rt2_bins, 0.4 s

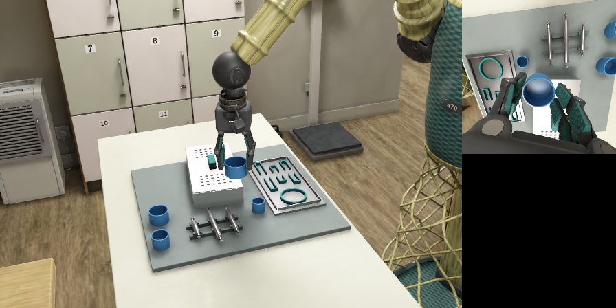R 766 -181 142, 0 0 -100, 78 -62 0, 56. Base. Camera 1325 762 763, -44 -76 -48, -85 52 -4

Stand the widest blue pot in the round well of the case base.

0 63 166 111 128 128 128 134 128 128 128
